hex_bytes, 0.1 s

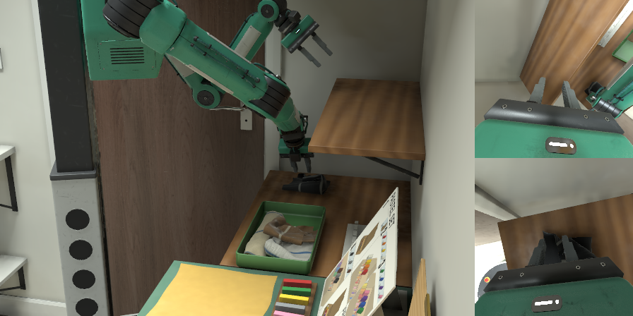R 208 781 1971, 24 89 39, 95 -12 -30, 34. L 246 385 1848, 71 69 -17, -71 69 -15, 36. Base. Camera 1629, 0 35 94, 100 1 0

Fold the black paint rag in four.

81D81B7A47F67F97D9B03800800800800800800AD1800800800
